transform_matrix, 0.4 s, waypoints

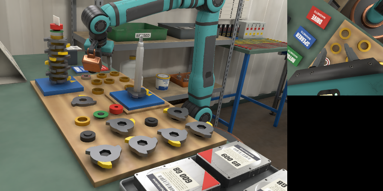R 587 12 929, -21 -40 -89, -88 48 0, 57. Camera 833 1107 1255, -35 -86 -38, -93 35 8
matrix: -0.426 -0.879 -0.214 0.587 -0.784 0.477 -0.397 0.012 0.451 -0.001 -0.893 0.929; gripper: 0.057

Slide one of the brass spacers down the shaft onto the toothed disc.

matrix: -0.426 -0.879 -0.214 0.588 -0.784 0.477 -0.397 0.013 0.451 -0.001 -0.893 0.892
